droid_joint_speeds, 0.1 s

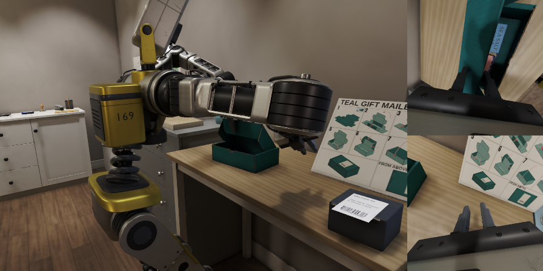R joints 88 88 -103 140 -147 53 37, 424 -288 141, 76 7 -64, 41 -82 39, 24. L joints 119 24 -120 111 -90 65 2, 447 81 147, 32 3 -95, -94 -12 -32, 35. Torso joints 356. Base. Camera -278 -804 386, 52 83 -23, 84 -54 -4

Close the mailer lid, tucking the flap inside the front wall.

[-0.12, 1.01, 0.03, 0.02, 0.28, -0.78, -1.48, 0.78, 0.02, -0.17, -0.26, 0.58, -1.11, 0.00, 1.16, 0.69, -0.016, 0.000, 0.000, 0.00]
